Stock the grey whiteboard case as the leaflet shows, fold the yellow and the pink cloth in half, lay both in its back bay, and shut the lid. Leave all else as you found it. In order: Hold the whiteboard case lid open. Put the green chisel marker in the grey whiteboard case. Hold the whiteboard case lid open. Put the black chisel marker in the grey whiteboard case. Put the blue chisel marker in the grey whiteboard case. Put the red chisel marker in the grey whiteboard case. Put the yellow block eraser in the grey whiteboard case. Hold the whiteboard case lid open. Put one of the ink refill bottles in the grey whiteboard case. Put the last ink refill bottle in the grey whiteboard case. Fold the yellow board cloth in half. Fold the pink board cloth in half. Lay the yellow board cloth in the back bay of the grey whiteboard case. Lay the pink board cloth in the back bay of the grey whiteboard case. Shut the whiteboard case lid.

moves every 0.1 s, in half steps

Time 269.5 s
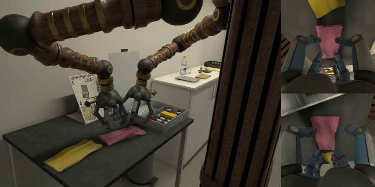C517 R498617506484598488486486402104t500438678i562500679m500561678r439500679e568522596 L471617489515598511402513516070t500545679i545500679m500456679r455500679e418510395

L491500483500496500500t500499500i499500500m500501500r501500500
R499500497t500502500i497500500m500498500r502500500 L479500464502494501500t500494498i491500497m500508497r509500497
R489498484500498500500t500508500i491500500m500492500r508500500 L465498442501492503500t500498500i497500500m500502500r503500500
R474498469500494500500t500511500i488500500m500489500r512500500 L455496427501488503500t500496499i494500499m500505499r506500499
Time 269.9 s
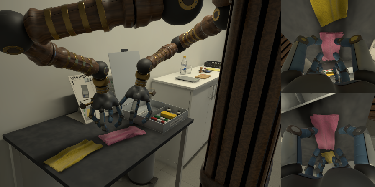C517 R496617505484598488487486402095t500443678i557500679m500557678r443500679e567523596 L465617480513599512401511511062t500542678i540500678m500460678r460500678e418509386

R458498449503490499500t500511500i488500500m500489500r512500500 L450498417501486503500t500490497i486500495m500514495r514500495
R443498436504490500500t500511500i488500500m500489500r512500500e407508456 L447498413501488503500t500499500i498500500m500501500r502500500
R435496426503488502500t500511500i494500500m500489500r510500500e401506448 L444498413499488502500t500494498i491500497m500509497r509500497
R433496425502486501500t500504500i495500500m500496500r505500500e405506444 L448496415500486500500t500505503i509500504m500492504r491500504
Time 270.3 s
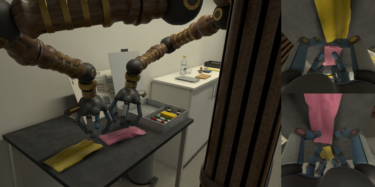C517 R483617490485598489496488401068t500457678i545500679m500544678r457500679e548524587 L453617461510599513401510501049t500536677i532500676m500467676r468500676e422503364

R435496426502486501500t500504500i496500500m500496500r504500500e410506440 L448496415501486503500t500504502
R435496426502488501500i495500499m500497499r504500499e415504436 L448498415501486503500
R435496426503488502500t500509497i487500495m500488496r513500495e419502433 L448504415501486503500r496500501
R435498426502486504500t500499500i499500500m499500500r501500500e424500429 L450512417501486503500
